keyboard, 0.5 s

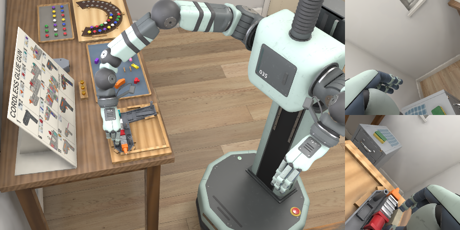R -139 1054 872, 2 100 -3, 19 -4 -98, 14, tips 13 20 105, 12 57 105, 5 38 53, -9 35 47. L 313 791 562, 0 100 0, 80 0 60, 81, tips 13 10 103, 18 -89 104, 3 -89 105, -11 -90 102. Base. Camera 1096, 3 73 68, 100 -4 0

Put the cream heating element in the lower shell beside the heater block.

R> f11 x14
